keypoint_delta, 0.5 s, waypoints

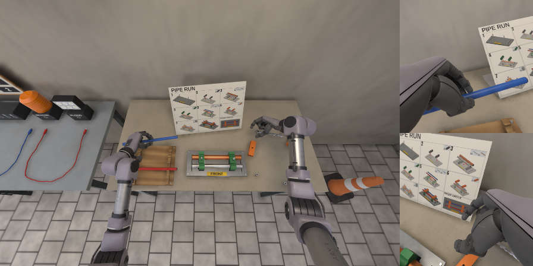R 292 701 368, -48 86 -16, -18 9 98, 26, tips 15 18 124, 23 74 126, 5 43 74, -11 40 66, -27 38 59. L -257 713 320, 41 84 35, 16 31 -94, 9, tips 15 -35 124, 21 -59 126, 5 -59 125, -12 -42 56, -28 -39 51. Base. Head 0 63. Camera 853, 0 89 45, 100 0 0

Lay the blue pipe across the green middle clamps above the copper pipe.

R501500500t500500500i500500500m500500500r500500500l500500500 L501500500499497509501503492t502484495i499509496m500507497r500499499l500500500 B489475488
